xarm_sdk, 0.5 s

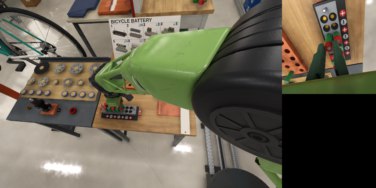R 930 159 90, 0 0 -100, -64 77 0, 17. Camera 595 225 727, 41 -25 -88, -69 -71 -12
arm.set_servo_cartesian([930.1, 158.7, 89.6, -179.9, -0.1, -140.2])
arm.set_gripper_position(139)

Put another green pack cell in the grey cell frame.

arm.set_servo_cartesian([930.1, 158.8, 76.7, -180.0, 0.0, -140.2])
arm.set_gripper_position(83)
